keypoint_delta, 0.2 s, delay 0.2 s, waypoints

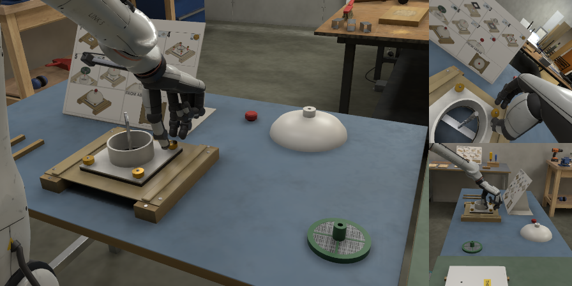R -116 447 882, 1 100 -1, 44 1 90, 34, tips 21 38 176, 33 94 178, 9 94 178, -14 57 92, -30 55 83. Base. Camera 526, -2 47 88, 100 4 0

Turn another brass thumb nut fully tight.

R490450499506500495494500509t500500500i500500500m500500500r500500502l500501501 B501500500
